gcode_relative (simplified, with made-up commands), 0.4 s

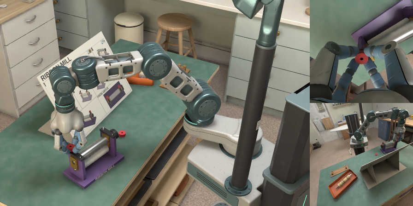R 379 516 137, 0 0 -100, -94 -34 0, 21, tips 0 -20 157, 21 0 156, 0 20 157, -19 0 157. Base. Camera -579 1028 1090, 59 -55 -59, -67 -74 2

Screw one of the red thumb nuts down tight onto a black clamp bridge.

G91 G1 X-0.4 Y-0.7 Z0.2 A-0.3 B0.1 C-50.4 S5.8
